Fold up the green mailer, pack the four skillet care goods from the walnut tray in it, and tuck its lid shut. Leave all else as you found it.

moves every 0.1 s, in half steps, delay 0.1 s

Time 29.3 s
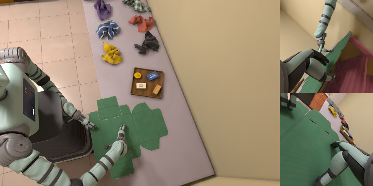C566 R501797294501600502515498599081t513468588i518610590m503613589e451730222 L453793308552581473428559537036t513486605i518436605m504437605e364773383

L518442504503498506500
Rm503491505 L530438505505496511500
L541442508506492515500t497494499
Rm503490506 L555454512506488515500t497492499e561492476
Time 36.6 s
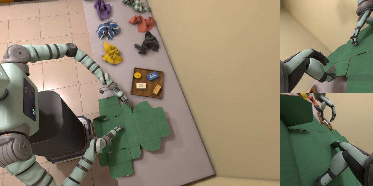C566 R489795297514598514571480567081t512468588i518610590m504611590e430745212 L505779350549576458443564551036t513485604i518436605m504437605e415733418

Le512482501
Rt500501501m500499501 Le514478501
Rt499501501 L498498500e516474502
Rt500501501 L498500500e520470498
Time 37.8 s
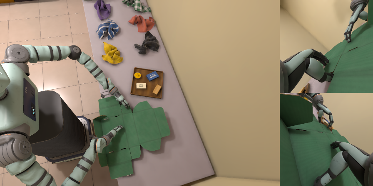C566 R489795297514598513571481568081t513468588i518610590m504611591e430744212 L506787344547578458442563551036t513485604i518436605m504437605e422730411

Rm499498501 L498460482507502507500t500499500
L499444476513506513500
L500442462522508522500t500498500
L505452450529506527500e518506466
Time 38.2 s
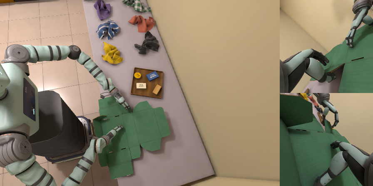C566 R489795297514598514571480568081t512469589i518610590m503611590e430744212 L506780340542582462440557556037t513486604i518436605m504437605e422729412

L510468439536504524500
L513482429540504518500
Rt501502502 L518500425541500508500
Rm500497502 L520520428538496498500t501498500
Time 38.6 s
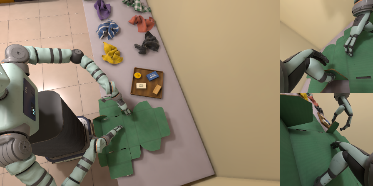C566 R489795297514598514571480568081t513469589i518610590m503611590e430744212 L508773327525595483434529570037t512486604i518436605m504437605e430726400

L518534444529496493500
L514544463517498492500
L514548481509498493500t501498500
L511546491505498494500
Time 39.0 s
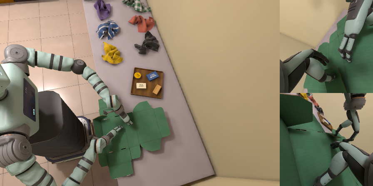C566 R489795297514598513571481568081t513468588i518610590m503610591e430744212 L512780315527596505433515573036t513485605i518436605m504437605e434726381

L506528497502500496500
Rm500501500 L502506500t501498500
Rm500502499 L493478509496500500500
L484450518490502501500
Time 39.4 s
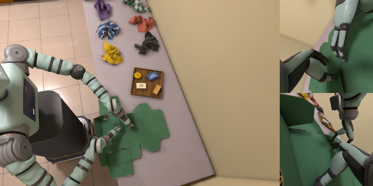C566 R489794297513598513571482568081t513468588i518610590m503609592e431744212 L514786314530595507433515573036t512485605i518436605m504437605e434728375

L475426530485504505500
Rt500502503 L468412537481504506500
L467422543481504504500t500501500
L471442547484502502500t500502500e484480577
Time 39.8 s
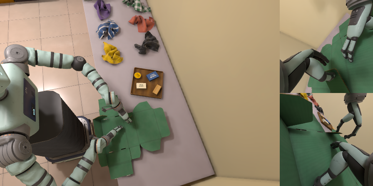C566 R489795296514598513571481568081t513469589i518610590m503611591e430744212 L509772319527596497434521572034t513483604i518436605m504437605e433725391

Rt500502502 L472466557486502501500
L469486569484502498500
L465504589482502496500
L459516606481502494500
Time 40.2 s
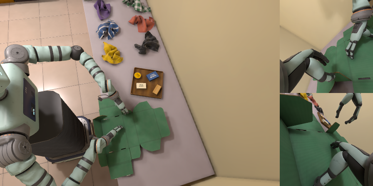C566 R489795297514598514571481568081t513469589i518610590m503611590e430744212 L503764331528595486435529570036t513485604i518436605m504437605e427723408

L456520616479502494500
Rm501500501 L454520614479504494500
L462524597483502494500
L474526576486500495500
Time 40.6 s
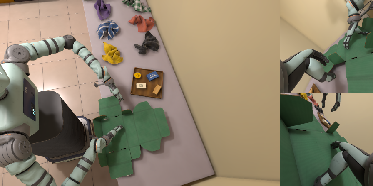C566 R489795297514598513571481568081t513469589i518610590m503611590e430744212 L493768354532590471439543566036t513485604i518436605m504437605e412723428

Rm501499501 L485536551488502495500
L491550531490504495500
Rm501498501 L496564518494504495500
L501570508496504496500
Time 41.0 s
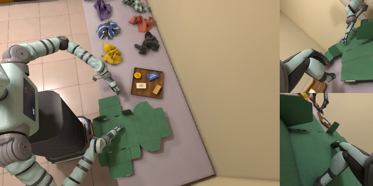C566 R489795297514598513571481567081t513469589i518610590m503612591e430745212 L490777367535586462442551563036t513485604i518436605m504437605e399736430

L504554496
L506532485498500498500
Rm500498501 L507514471
Rm500497501 L508500461
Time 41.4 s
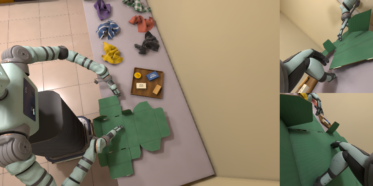C566 R489795297514598513571481567081t513469589i518610590m504611591e430745212 L490789366536584459444554562036t513485604i518436605m504437605e396748421

L506486464
L501472476502500500500
L496446479506502505500e530438537
L495422473509502507500t500499500e551394552
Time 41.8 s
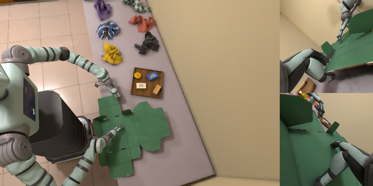C566 R489795297514598513571481568081t513469589i518610590m504611590e430744212 L492787359536584460444554563037t513486604i518436605m504437605e400746421

Rt500503503 L495412455515504512500e580344539
L496410441520508518500e594330508
L502418428526510523500e584372471
Rt501503503 L507430412530512525500t501498500
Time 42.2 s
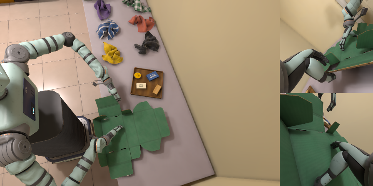C566 R489795297514598514571480568081t512469589i518610590m503611590e430744212 L490769351528591468442542570037t512486604i518436605m504437605e415716428

Rm500497502 L513444397530514525500
L518462385530514523500
L522482384524512517500
L526500388519508512500
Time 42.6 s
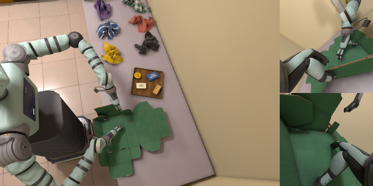C566 R489795297514598513571480568081t513469588i518610590m504611590e430745212 L493758329508599488445514582036t512486605i518436605m504437605e433700409

Rm500496503 L524512408513504509500t501498500
L519516432508500505500
Rt500503504 L510510463504498500500t501497500
L503502488
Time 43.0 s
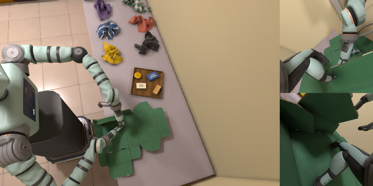C566 R489795297514598513571481568081t513468588i518610590m504611591e430744212 L498760309500600500448500585037t513486605i518436605m504437605e441701384

hold
hold
Rt500504504i500497502m500496503 L491484507498498498500t500499499i500498500m500497500
R500508500t500508507i500492507m500491507 L481468512496494498500t500506499i500492500m500492500e499464532
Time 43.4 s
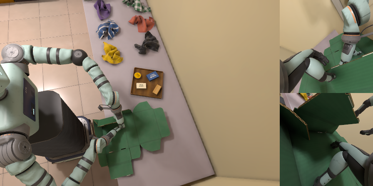C566 R489794297514598513571481568081t513469589i518610590m504610591e430744212 L498760308500600500447500585036t513485605i518436605m504437605e441701382

R500500500t500512509i500488509m500487509 L474460515494490497500t500514499i500487500m500487500
R500492502i500487509m499486509 L474456515494490497500t500521499i500484500m500484500
R502486502i500486508m499486508 L479464512494490497500t501522498i500484499m500482500
R504478502t500510507i500487507m500488506 L483476510496488498500t501525493i500483496m500482498
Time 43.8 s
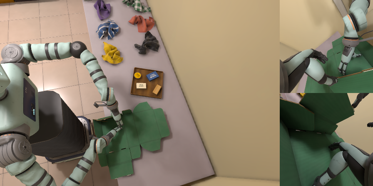C566 R489793296514598513571481568081t513471592i518599599m504600599e430744212 L494752310503600497442504581062t512498604i518423605m504424605e440692390

R504460496t500509505i500488504m500488503 L485482506496482496500t500517493i500483493m500482494
R505442490t500508504i500489502m500489501 L488488501494478495500t500513492i500482490m500486492
R505424486t500508504i500490500m500489500 L488496497494474495500t499512490i500482488m500484489
R506414483t500508504i500489500m500487500 L488502495497468494500i500488491m500488491
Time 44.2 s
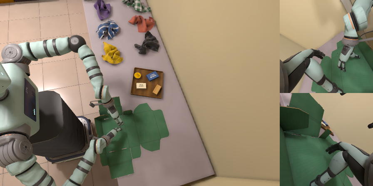C566 R491785295515598514571479567081t513483600i518583605m503585605e432740209 L491749311506600494432509573081t513522597i518402599m503402600e439686393

R500426478502500496500t499508503i500488500m500487500 L493506493497466494500t500505495m500492494
R493444471505502494500t500511502i500487500m500488500 L495508491495466493500
R482462462507506491500t500510501i500495500m500495500 L497512492495466493500
R473476451509508487500t500510500i500496500m500495500 L495516489495466493500e506524477
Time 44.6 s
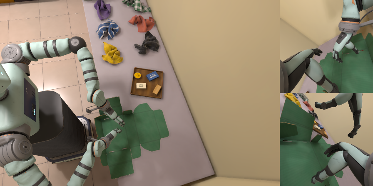C566 R491770290517597516571476566063t513493604i518568605m503569605e433729202 L490750310513599493417514554081t513531590i518390590m503390591e439687392

R461490436514510483500t500511500i500498500 L493518489497470494500
R450500424516510480500t500513500m500497500 L493524489497476494500
R446504420516512478500t500507501i500496500m500498500 L491528489496482496500
R446504420516514478500t501520498i499486497m500492499 L491532489498488498500
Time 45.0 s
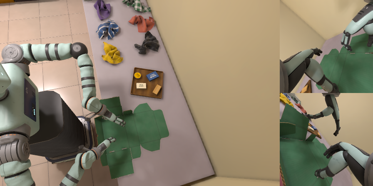C566 R484767276530592524571461558045t513507604i518564605m503564605e413726191 L490755307519598494408520533081t513531590i518390590m503390591e441693386

R446504420516514478500t500503500i500501500m500500501 L491542489500494500500
R448508422514512477500t500504499i500501500m500499500 L491550489500498500500
R457518429512510481500t499496500i500507501m500503500 L494562495e498542482
R466528440507508489500m500502500 L498576500e494550483
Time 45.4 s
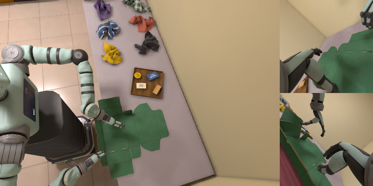C566 R473768259547582532568443546032t513517604i518560605m503562605e382729189 L488765304520598494406520528081t513531590i518390590m503390591e441702382

R475536453505504494500 L500586502e490562483
R482538464 L500588502e488562481
R488524479 L498576502e488552483
L496554502e490540485
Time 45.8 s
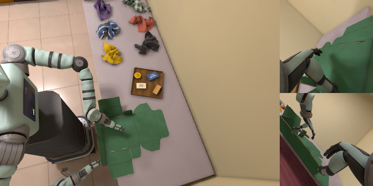C566 R468775248553578534566437541036t513515604i517563605m503563605e369730192 L489784304520598494406520528081t513531589i518390590m503390591e439714378

L496534502e491526489
L498522502e495518491
L498516502t500500499e495514491
L498518502e495514493
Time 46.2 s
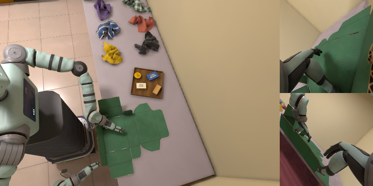C566 R467776247553578533566437541036t513515604i517563605m503563605e368730192 L488793304520598494406520528081t513531589i518390590m503390591e437720376

hold
hold
L500508502t501500501
hold
